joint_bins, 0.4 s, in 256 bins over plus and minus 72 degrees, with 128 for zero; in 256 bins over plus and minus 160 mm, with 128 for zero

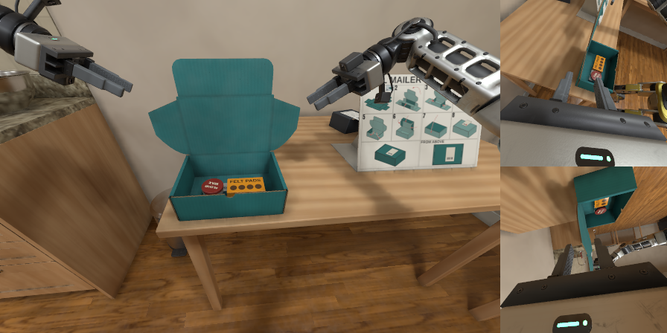R joints 97 48 -72 61 -45 91 -64, 534 -226 1007, 5 82 -57, -100 5 -2, 40. L joints 96 42 -58 56 125 -97 -54, 542 215 1047, 8 -81 -58, -99 -11 3, 41. Torso joints 232. Base. Head -7 36. Camera 126 -11 1120, 80 -10 -59, -12 -99 0

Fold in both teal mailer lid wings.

128 128 128 128 128 128 128 92 120 132 130 135 128 133 123 94 128 128 128 128 128 128
